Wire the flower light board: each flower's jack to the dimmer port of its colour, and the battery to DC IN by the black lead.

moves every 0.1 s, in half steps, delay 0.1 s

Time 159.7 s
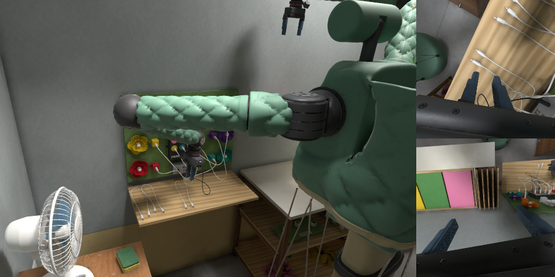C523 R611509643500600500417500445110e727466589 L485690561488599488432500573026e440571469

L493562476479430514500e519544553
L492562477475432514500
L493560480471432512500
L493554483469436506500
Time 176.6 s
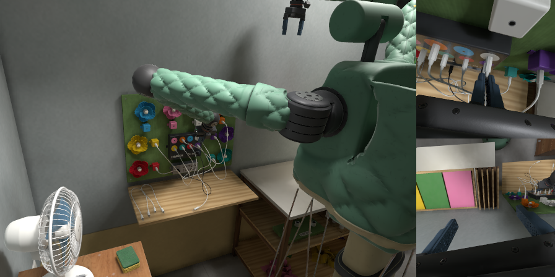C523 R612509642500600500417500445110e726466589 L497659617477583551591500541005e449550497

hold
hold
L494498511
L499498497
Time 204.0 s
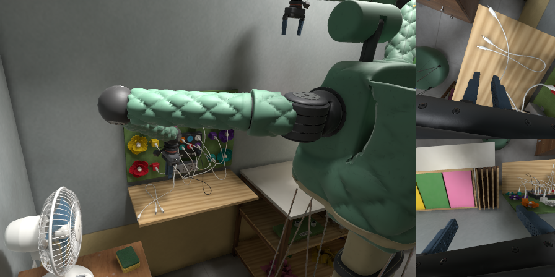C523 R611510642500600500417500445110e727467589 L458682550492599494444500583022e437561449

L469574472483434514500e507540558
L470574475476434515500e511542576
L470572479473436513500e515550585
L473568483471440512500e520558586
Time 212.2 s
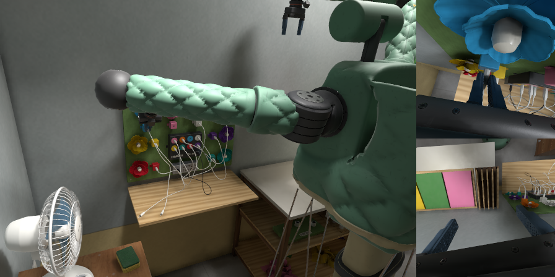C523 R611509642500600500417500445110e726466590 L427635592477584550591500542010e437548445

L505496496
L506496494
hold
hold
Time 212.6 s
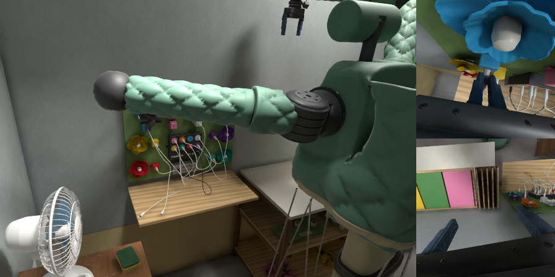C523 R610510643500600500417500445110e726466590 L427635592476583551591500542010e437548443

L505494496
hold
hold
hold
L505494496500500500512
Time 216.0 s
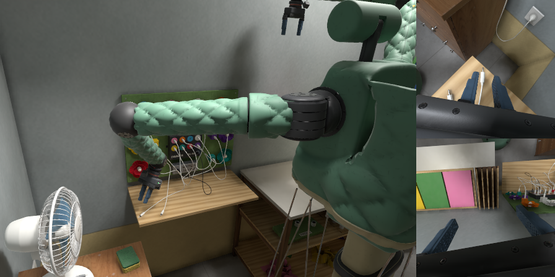C523 R611510643500600500417500445110e727466589 L429709534470584455416500555026e440578463

L500530496493490505500
L501514498496494503500
hold
hold
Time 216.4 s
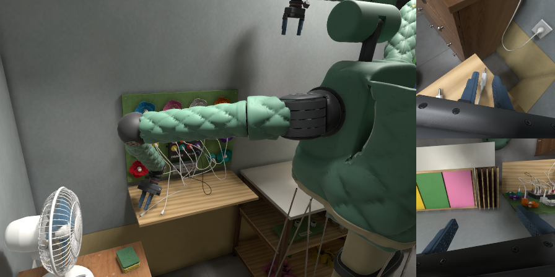C523 R611509642500600500417500445110e727466589 L429718533472579445411500545026e443587470

hold
hold
hold
L500498500
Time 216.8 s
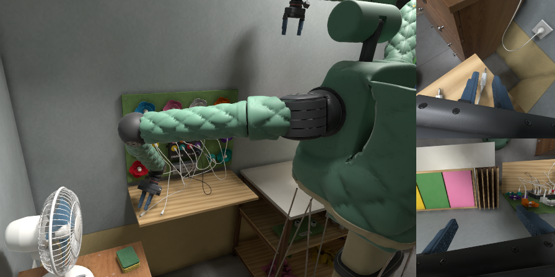C523 R611509642500600500417500445110e727466589 L429717533472579445411500545026e443587470

hold
hold
L503508499
L503522499
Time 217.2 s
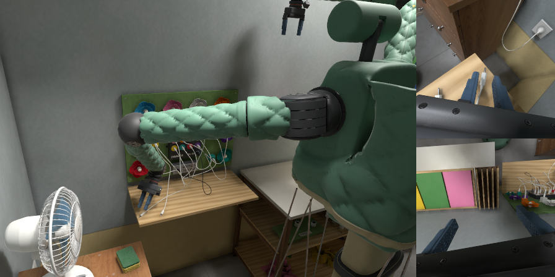C523 R611509642500600500417500445110e727466589 L429718534472579445411500545026e443587470

L503528499
L501528498
L501520498
L501510498
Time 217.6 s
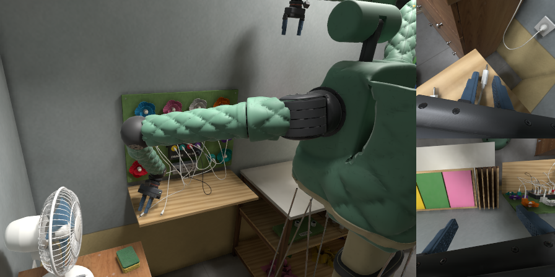C523 R611509642500600500417500445110e727466589 L429724534472579445411500545026e444591472

hold
hold
L501496498500500500474
L501498498
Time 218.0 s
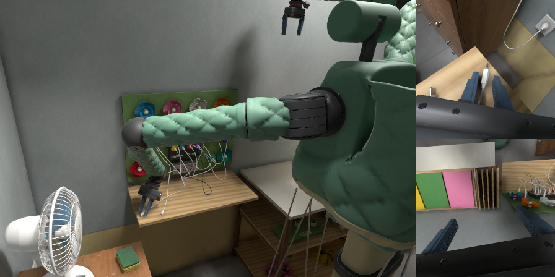C523 R611509642500600500417500445110e727466589 L429725534472579445411500545026e445592473

hold
hold
hold
hold
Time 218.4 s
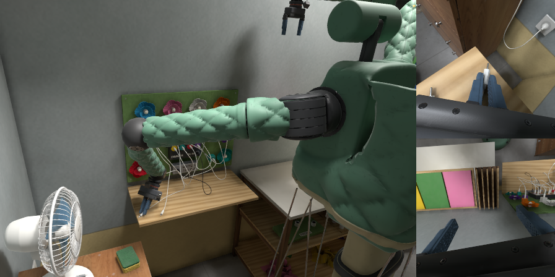C523 R611509642500600500417500445110e727466589 L429725534472579445411500545010e445593473

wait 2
L505488498504508497500
L510476498506516492500
L520460497509528482500e486468475
L532446499512540477500
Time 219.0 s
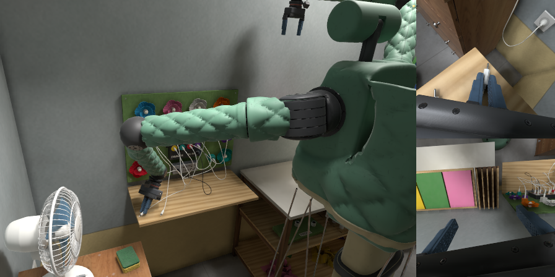C523 R611509643500600500417500445110e727466589 L430723534471581449414501550010e443590470

L543432505515548476500
L549420510516552475500
L550412518516554479500e486448445
L551410523518556483500e490448451
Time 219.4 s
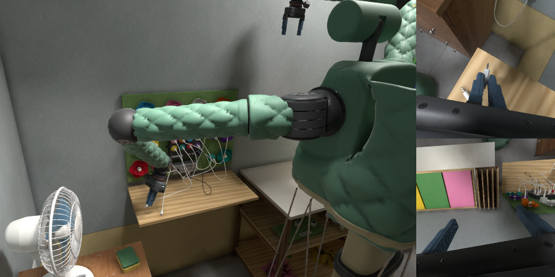C523 R611509642500600500417500445110e727466589 L438710535472590468437508578010e439579456

L551412532518556487500
L547410539516556491500
L545410547516556495500
L542410552516556500500e498464490
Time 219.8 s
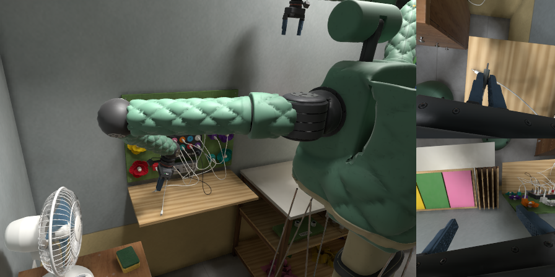C523 R611509642500600500417500445110e727466589 L449690542473596492476501597010e437568443

L540410558514556503500
L536410565513554505500
L533414570514554508500
Re484500509 L529414577514554512500e501466528
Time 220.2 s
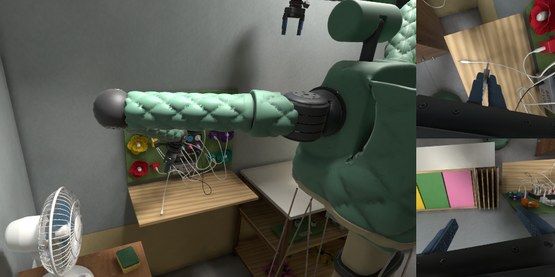C523 R611509642500600500417500445110e727466589 L456674552473596512514492599010e436560440

L524420579510550515500
L521418584509550516500
L517422586511550517500
L514426589512548520500
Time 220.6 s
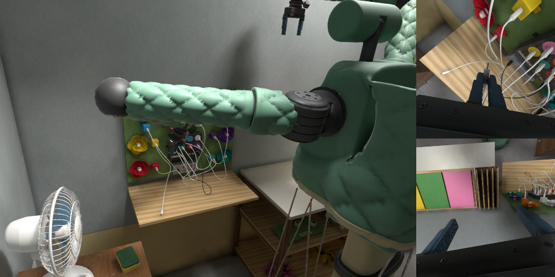C523 R611509642500600500417500445110e727466589 L463653572473590533557487581010e437552445

L507432588511546522500e507468558
L504442582509542521500
L502454569507536520500
L498466554507528517500
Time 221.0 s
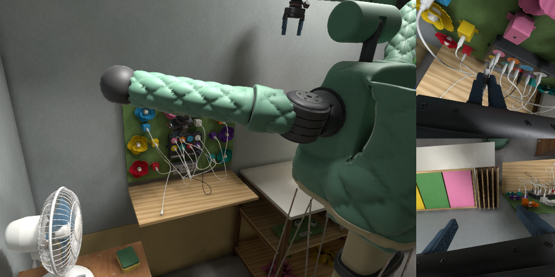C523 R611509643500600500417500445110e727467589 L465639592474583549583493556010e438545454

L497480535504520514500
L496488520502514508500
L498494508503506504500
hold
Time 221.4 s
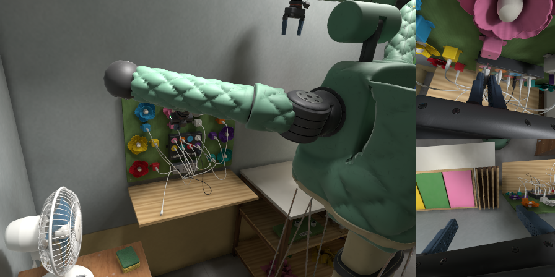C523 R611509643500600500417500445110e727467589 L464635600475579555591500542010e439543459

hold
L501496498
hold
hold
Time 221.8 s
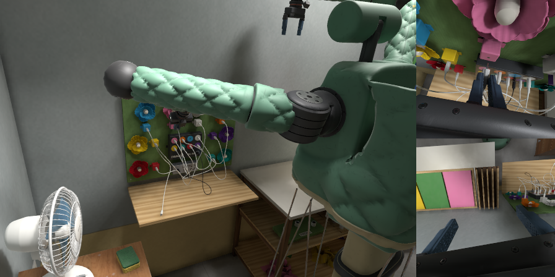C523 R611509642500600500417500445110e727467589 L464635601475578557591500540010e439543459

hold
L499498502500502500500
L497498505
L497498505
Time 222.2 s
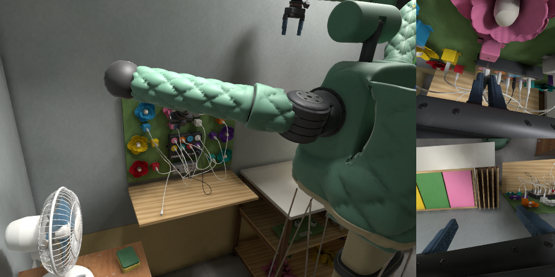C523 R611509643500600500417500445110e727467589 L464635602475578557592500540010e439543459

L497498505
L496498507
L497496510
L496496512
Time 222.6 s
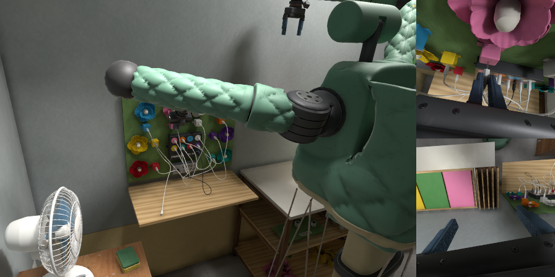C523 R611509642500600500417500445110e727467589 L462635604475578557592500540010e439543461

L495498513
L495498513
L495498513
L494498515
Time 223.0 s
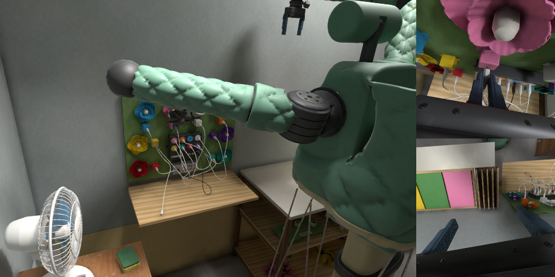C523 R611509642500600500417500445110e727467589 L462635606475579556592500540010e439543463

L493498517
L492498519
L491498520
hold
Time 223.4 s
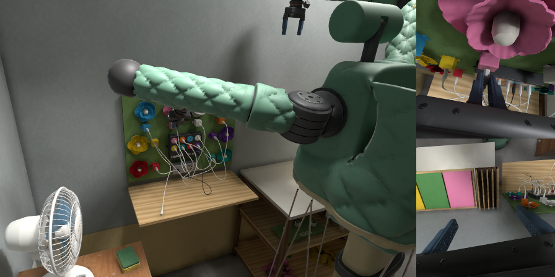C523 R611509642500600500417500445110e726467589 L461635607476579556592500540010e440543465

hold
hold
L500498504e502500510
L504498497e499502502
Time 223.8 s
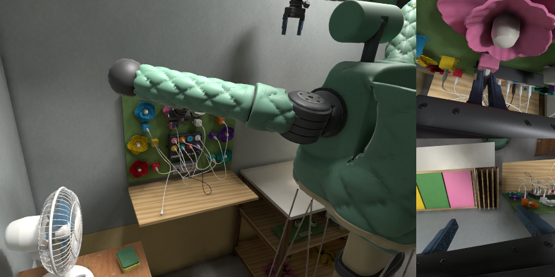C523 R611509642500600500417500445110e726467590 L461635607476580555592500540010e440542465

L505498496
hold
hold
hold
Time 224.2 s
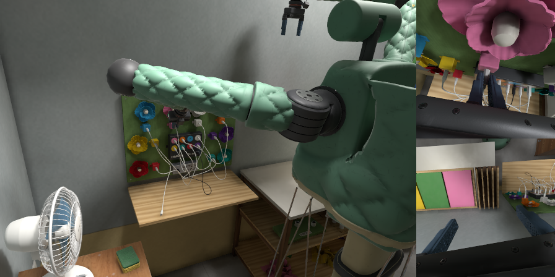C523 R611510643500600500417500445110e727466589 L461635607475579556592500540010e440542464

hold
hold
L504498497500502500512
hold
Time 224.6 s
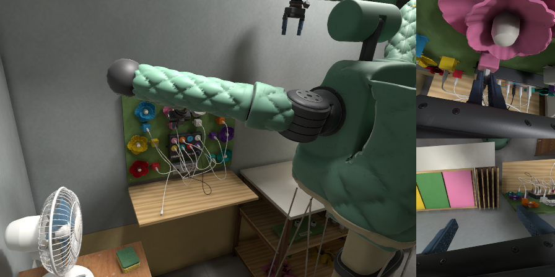C523 R611509642500600500417500445110e727466589 L461635607475579557592500540010e440542464

hold
hold
L503496495
L508492481
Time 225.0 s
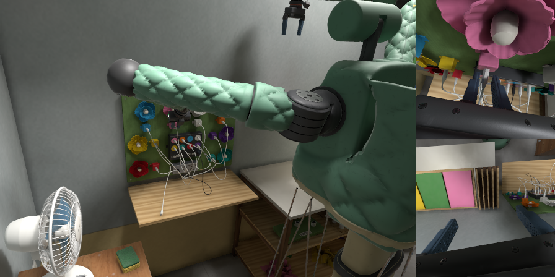C523 R611509642500600500417500445110e727466589 L461635607475579557592500539022e440542464

L515486463498498499500
L522484437495492497500
L527488415490482493503
L526500405482464488500e500490484
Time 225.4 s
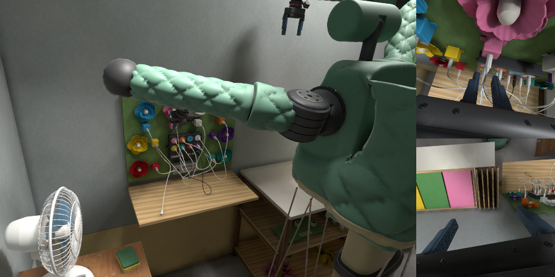C523 R611509643500600500417500445110e727466589 L465633597474581553590500543022e439541457

L522512403474448481500e503486506
L515526413472440476500
L509540419473434474500
L503550427478434473500
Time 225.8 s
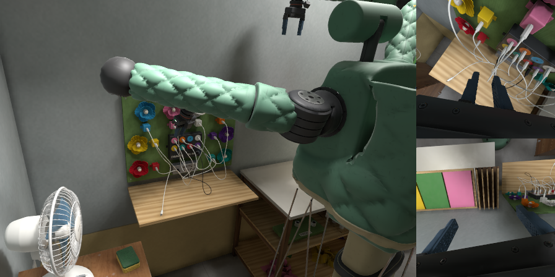C523 R611509642500600500417500445110e727466589 L469637577472592527567499575025e438540453

L497556430483432473500
L494562435488432476500e496534498
L492566439493432478500e496536491
L487572443497432485500e495542488
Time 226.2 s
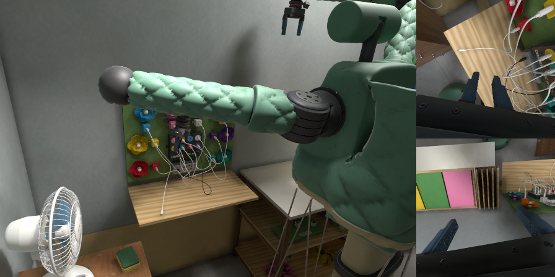C523 R611510643500600500417500445110e727467589 L468648564481598506527500596025e438546450

L484576450500432491500e497544494
L482582457499432497500e497544501
L482586458498432504500e499546511
Re481500510 L480586465495434509500e501542528
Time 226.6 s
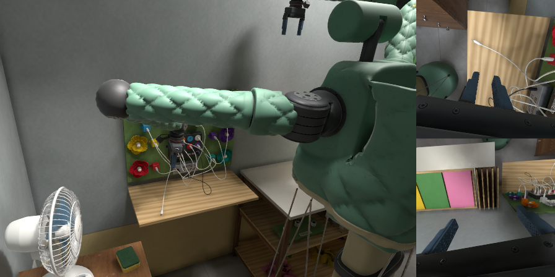C523 R611509642500600500417500445110e727466589 L464666553489599497475500597025e437555446

L481584467492434514500e502540542
L481586467486434517500e505542559
L480588469482436517500
L480586473479438518500
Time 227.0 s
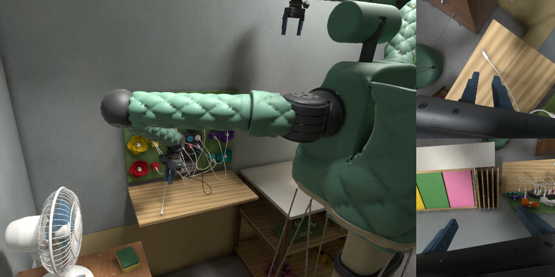C523 R611509642500600500417500445110e727467589 L458688545484597481426501568025e437563452

L480584473474440518500
L483578477470442513500e522560587
L485574481469444511500e527564589
L490560488473454508500e527560576
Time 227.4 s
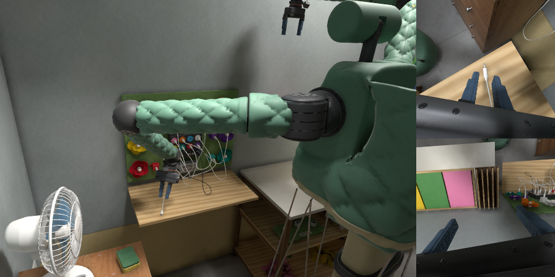C523 R611509642500600500417500445110e727467589 L454707540488588454404501528025e440575467

L493546492478464504500e525556559
L496528495486474501500
L500516496490484502500
L500506496495492502500
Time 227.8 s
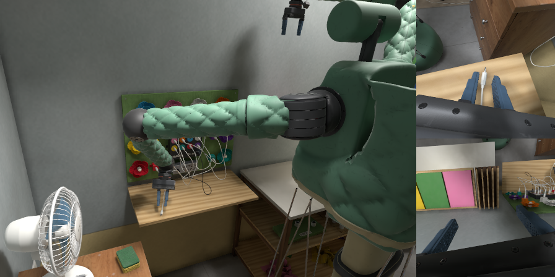C523 R611509643500600500417500445110e727466589 L452717539499580440400500502025e444586478

hold
hold
hold
L500510500
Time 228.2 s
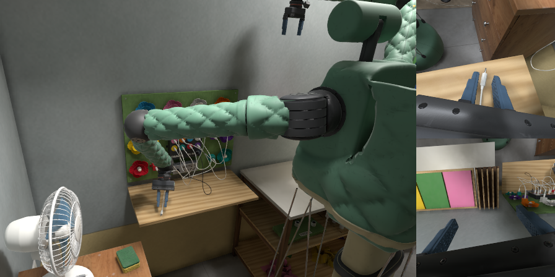C523 R611509642500600500417500445110e727466589 L452717538500579438400500500025e445587479

L500524500
L501530498
L501528498
L501520498
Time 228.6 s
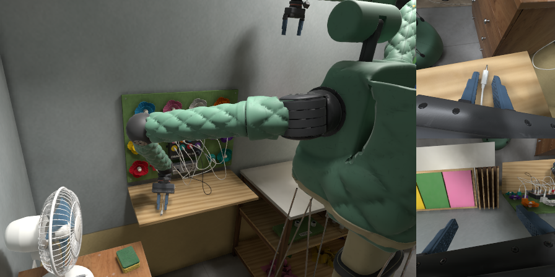C523 R611509643500600500417500445110e727466589 L452723539500579438400500500025e446590481

L499508497
L501502498
hold
hold
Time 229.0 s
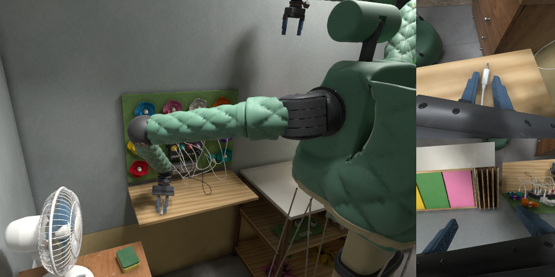C523 R611509642500600500417500445110e727466589 L452726539500579438400500500025e447593481

L501496498501500498475
hold
hold
L501498498
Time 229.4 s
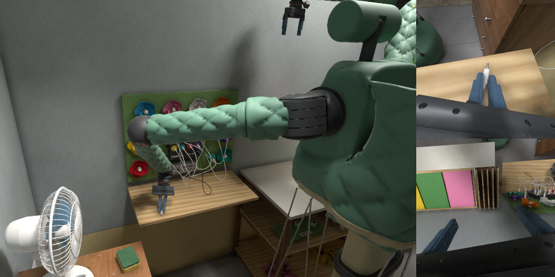C523 R611509643500600500417500445110e727466589 L452725539500579439400501500010e447593481

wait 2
L504488497504508500500e501490507
L506474497512518499500
L514452496519528499500
L523436492524538497500
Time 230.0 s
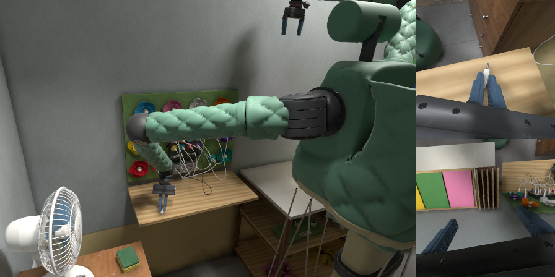C523 R611509643500600500417500445110e727466589 L453723539496581442400501507010e446589479

L533420493526544494500
L540408492528550490500e477462415
L544404494526552489500
L545406497523550487500
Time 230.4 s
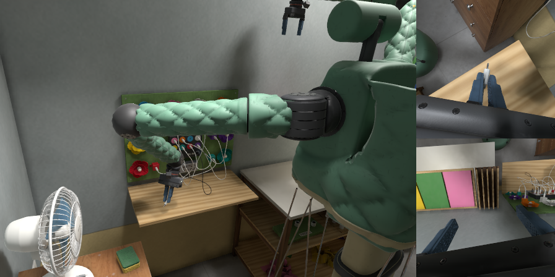C523 R611509642500600500417500445110e727466589 L460706537484592463408500540010e439577462

L547404505520552484500
L550406509517554484500
L552406512515558485500e497460464
L551410516509558487500e499460486
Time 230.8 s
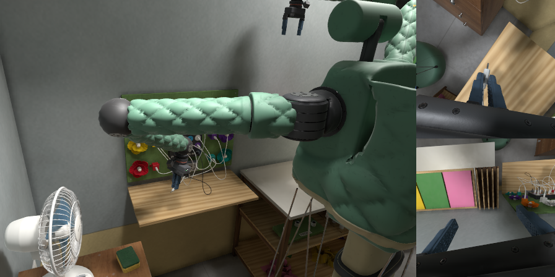C523 R611509642500600500417500445110e727466589 L470686538484598486432500573010e437568445

L553412524507562488500e500466500
L552416530502564492500e498466517
L547426539499564497500e501466541
Re483498511 L544434549501566503500e503466558
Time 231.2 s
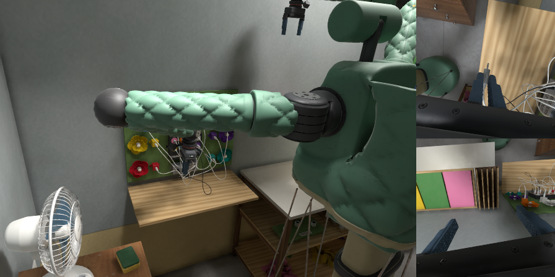C523 R611509642500600500417500445110e727466589 L481667543489599497473500596010e436559442

L541446558502566510500
L537452567503566515500
L528464574505564521500
L524474583510566524500e515474587
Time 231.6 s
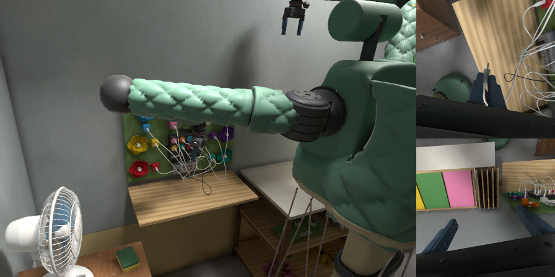C523 R611509643500600500417500445110e727466589 L490655556482598505523499597010e437552454

L515484590514564525500
L508492595518560526500
L500502602523556524500
L490510604525552520500
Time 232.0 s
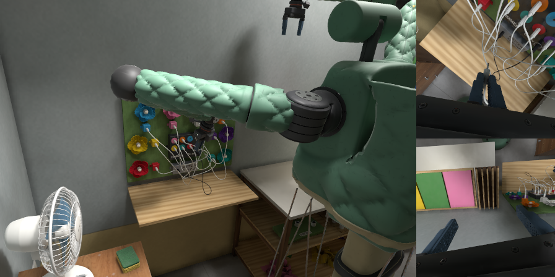C523 R611509643500600500417500445110e727466589 L493651576471592525566500575010e440547470

L481514603525548518500e510518544
L477514599524542515500
L476512583518528509500
L477510565512516504500
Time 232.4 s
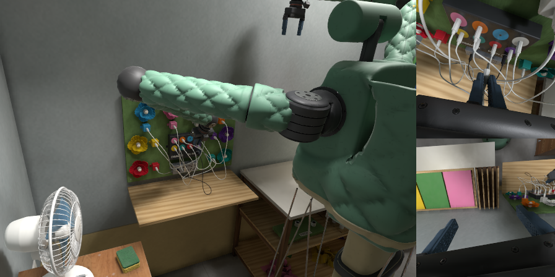C523 R611509643500600500417500445110e727466589 L490654599473582551588500547010e442550478

L481506544
L485502528
L493498512
hold
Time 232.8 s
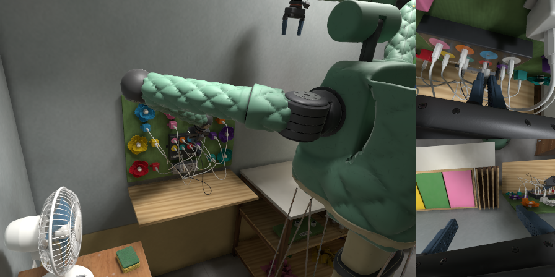C523 R611509643500600500417500445110e727466589 L487656611475579556592500540010e444552483

hold
hold
hold
L498500495
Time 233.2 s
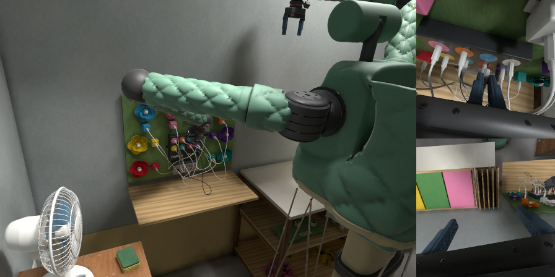C523 R611509643500600500417500445110e727466589 L486656611475579556592500540010e444553484

hold
hold
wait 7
L498498499502498501500
L495496504504498502500
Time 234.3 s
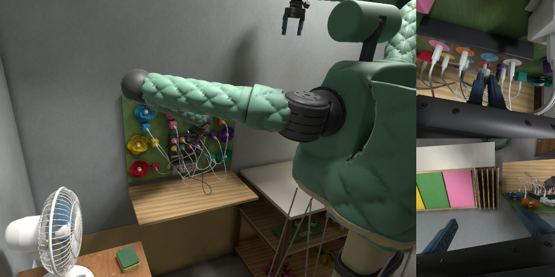C523 R611509643500600500417500445110e727466589 L486657611475579556592500540010e444553483

L496496507
L497498505
L496498507
L495496509
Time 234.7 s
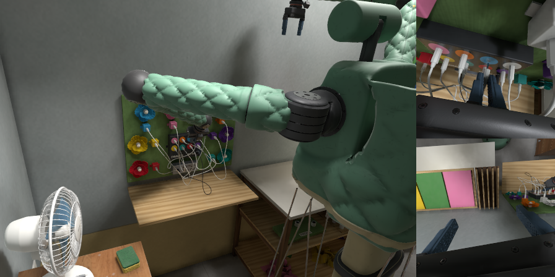C523 R611509643500600500417500445110e727466589 L485657613474578557591500541010e444553484

L494496511
L494498511
L493498512
L493498512
